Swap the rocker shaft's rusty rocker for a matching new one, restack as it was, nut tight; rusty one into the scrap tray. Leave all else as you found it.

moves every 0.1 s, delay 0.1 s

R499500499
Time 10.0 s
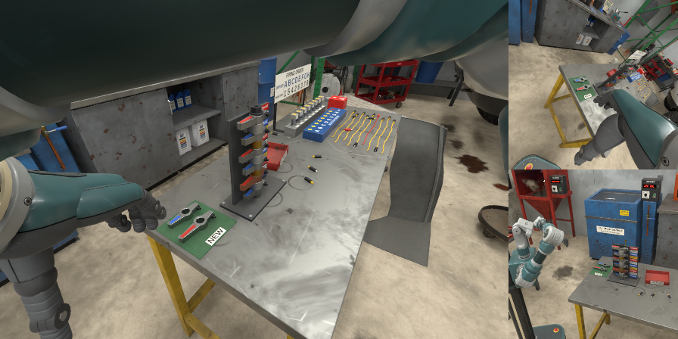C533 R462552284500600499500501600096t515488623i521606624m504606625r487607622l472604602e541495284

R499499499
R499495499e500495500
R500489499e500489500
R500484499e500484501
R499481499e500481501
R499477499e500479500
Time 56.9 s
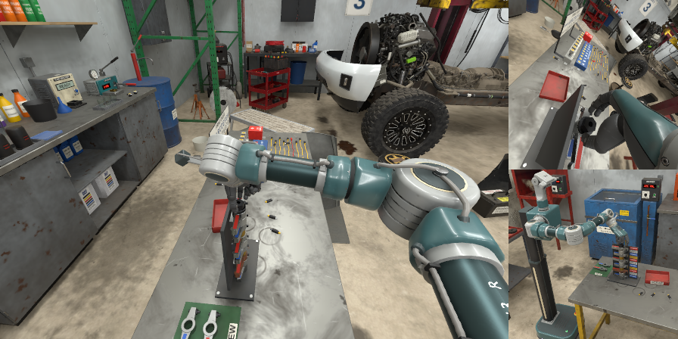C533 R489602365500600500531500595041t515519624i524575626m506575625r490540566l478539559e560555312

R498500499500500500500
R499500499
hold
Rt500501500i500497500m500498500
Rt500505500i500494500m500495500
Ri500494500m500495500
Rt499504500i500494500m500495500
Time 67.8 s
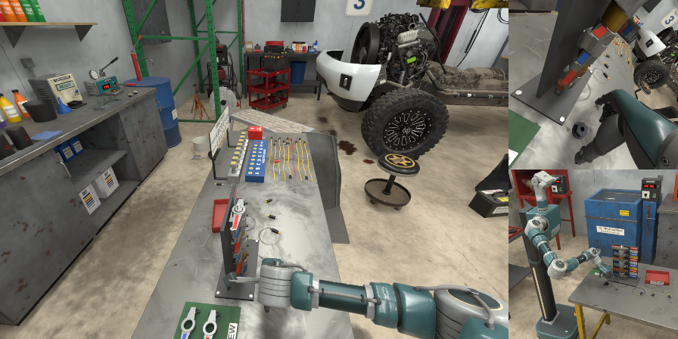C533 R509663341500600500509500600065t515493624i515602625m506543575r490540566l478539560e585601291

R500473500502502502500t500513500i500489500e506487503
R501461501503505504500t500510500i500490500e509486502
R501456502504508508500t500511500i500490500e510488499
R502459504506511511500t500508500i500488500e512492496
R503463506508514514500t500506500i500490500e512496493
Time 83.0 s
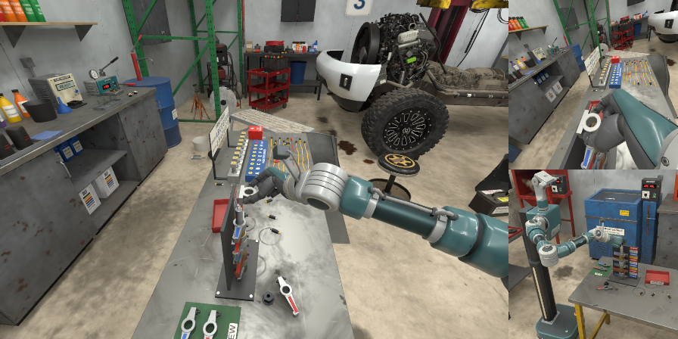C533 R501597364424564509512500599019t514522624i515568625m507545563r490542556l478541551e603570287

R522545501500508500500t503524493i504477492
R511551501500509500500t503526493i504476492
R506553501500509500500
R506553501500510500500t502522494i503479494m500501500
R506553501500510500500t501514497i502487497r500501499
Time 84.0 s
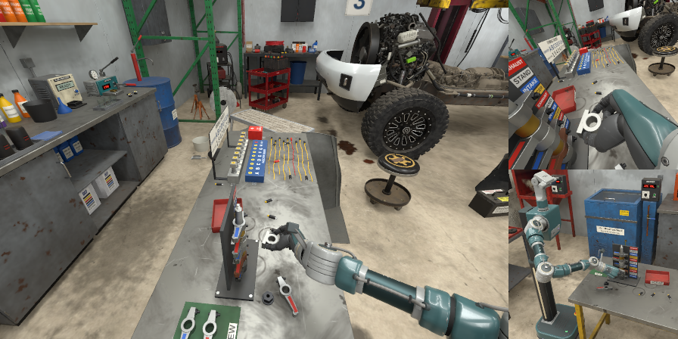C533 R513652368431564534544500590019t514522624i515568625m507545563r490543555l478541551e597604277

R504550500500507500500e482531490
R502546500500505500500e482526491
R501534499
R500521499
R499509499
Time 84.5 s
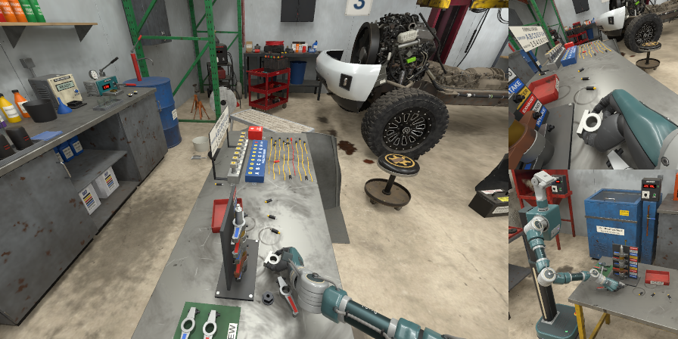C533 R515673368434564539551500586019t514522624i515568625m507545563r490543555l478541551e589617272

hold
hold
R499500499t501513497i502487497
Rt499500500i500499500
Rt500499500i500501500
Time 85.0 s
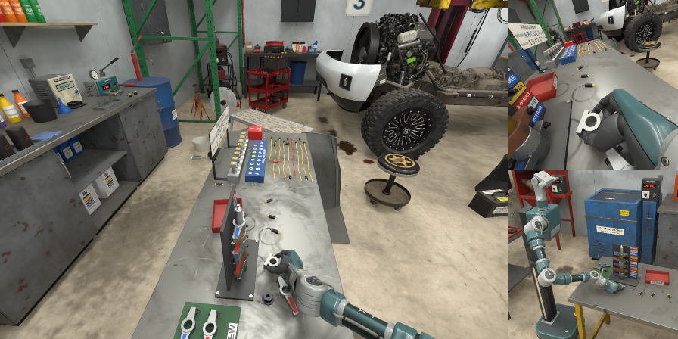C533 R515674368434564539551500586020t515522624i515569625m507545563r490543555l478541551e588617272

Rt500498500i500502500
Rt500498500i500502500
Rt500497500i500502500
Rt500496500i500504500m500499504r500498504l500499502
Rt500498500m500498507l501498506
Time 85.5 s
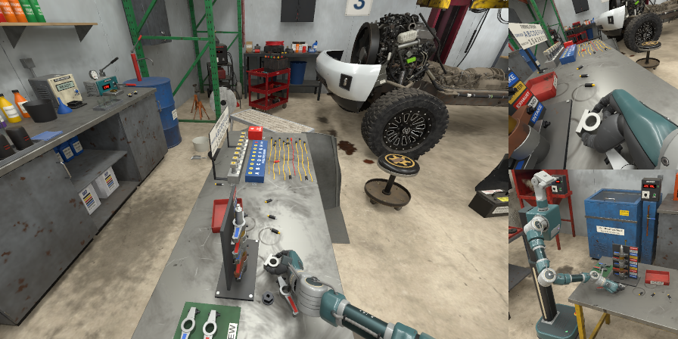C533 R515674368434564539551500586026t515518624i515572626m507545564r490543556l478541551e588617272

Rt499500500m500498507r500498507l500499504
Rt500501500m499500506r500500504
R499495499m499500505r500500504l500500502
R499487499r500500502
R498475499m500500502r500500502
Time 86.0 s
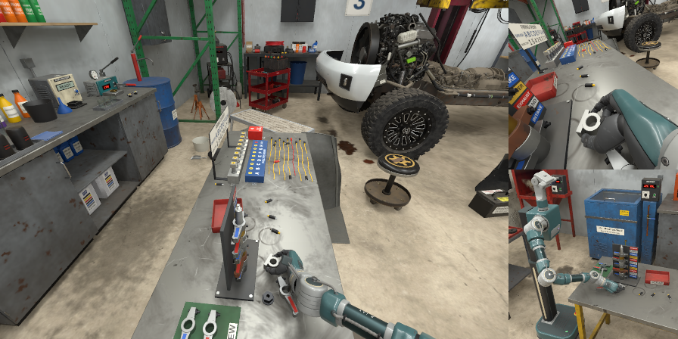C533 R515673368434564539551500586026t515518624i515575626m506543573r490541563l478540557e589616272

R497463497500502500500r500500502l500500502e513484506
R494454493500505500500e512483507
R490450489500508500500r500499501e507488506
R486449486500510500500l501500501e500493507
R485449485500511500500e496496509
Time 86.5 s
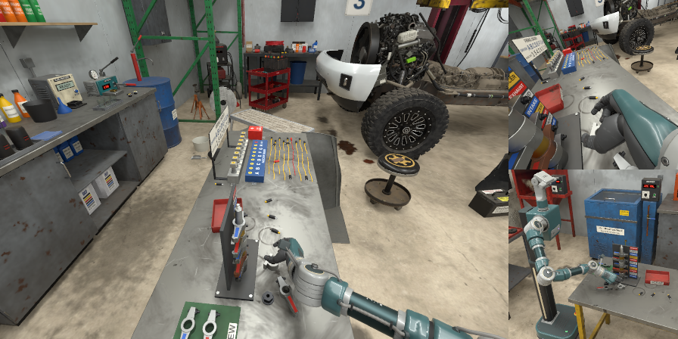C533 R512651365438564545558500581026t515518624i515575626m506543574r490541566l478540559e593609276

R485450485500511500500l501499501e491497513
R485449486500511500500e487497516
R485449486500511500500e483497519
R485449486500511500500e478497523
R482454487500510500500e472497525
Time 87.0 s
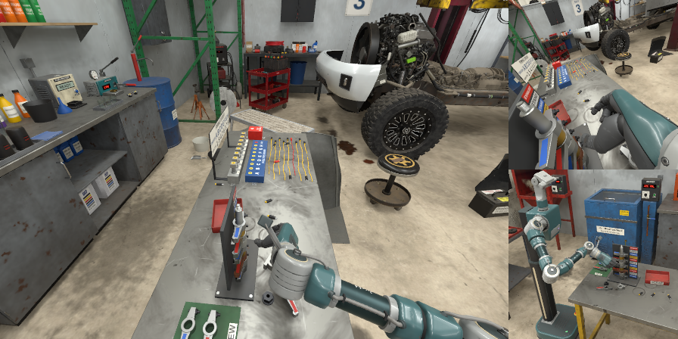C533 R506624358448564556574500568026t515518624i515575626m506543574r490540566l479539560e586608285

R476463490500508500500e466498526
R474475494500506500500e467499522
R476488498e473500515
R484496500
R493500500
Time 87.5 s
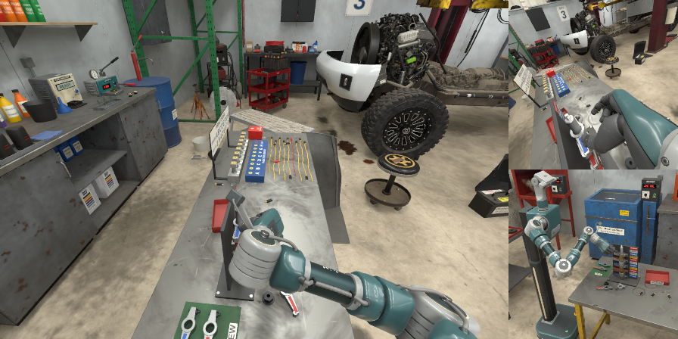C533 R495610355454565561580500560026t515518624i515575626m506543574r490540566l479539560e572608294

R498500499
hold
hold
hold
R495506503
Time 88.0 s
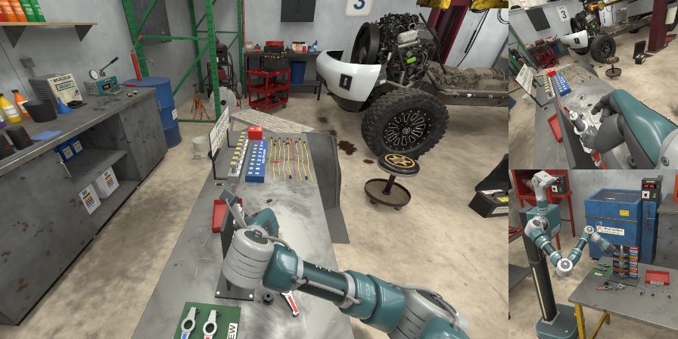C533 R494610355454564561580500560026t515518624i515575626m506543574r490540566l479539560e571608294

R491513507
R490518509
R491520508501500500500
R496518506e499504498
R500515505e503501498
